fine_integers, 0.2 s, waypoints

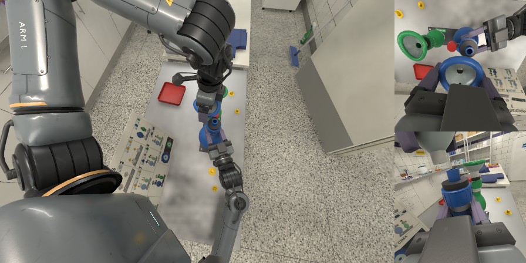R 406 183 953, 43 90 0, 90 -43 0, 47. L 398 226 1076, -1 0 -100, -84 -55 1, 84. Base. Head 49 67. Camera 198 44 1506, 25 29 -92, 76 -65 0
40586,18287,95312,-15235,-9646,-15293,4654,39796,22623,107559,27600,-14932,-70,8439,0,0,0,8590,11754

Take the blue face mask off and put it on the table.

40594,18284,95313,-15248,-9648,-15303,3654,39161,26327,103359,27932,-14487,-39,7442,-14,13,4,8569,11750
